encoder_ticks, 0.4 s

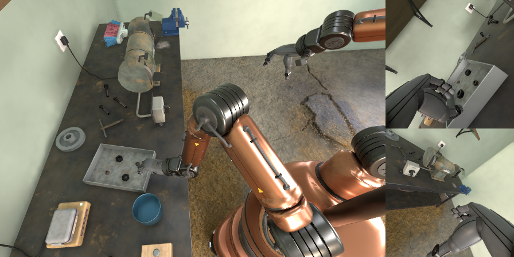R joints -42 -4 -30 125 -50 34 41, 418 -180 352, 0 0 -100, 100 0 0, 81, tips 13 -10 103, 18 89 104, 3 90 105, -11 90 102. L joints -13 57 -37 123 35 -54 3, 483 368 72, 26 35 -90, -66 -62 -43, 24, tips 12 -21 104, 18 -58 105, 3 -58 105, -10 -58 102. Torso joints 244. Camera 124 388 814, 47 -32 -82, -58 -82 -1
1568,1998,1706,3468,1481,2431,2516,81,13,-10,103,18,89,104,3,90,105,-11,90,102,1905,2700,1631,3444,2449,1433,2081,24,12,-21,104,18,-58,105,3,-58,105,-10,-58,102,244

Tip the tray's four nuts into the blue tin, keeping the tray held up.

1568,1997,1706,3468,1481,2431,2516,81,13,-10,103,18,89,104,3,90,105,-11,90,102,1942,2777,1655,3399,2456,1406,2110,25,12,-20,105,18,-58,105,3,-59,105,-10,-58,102,244
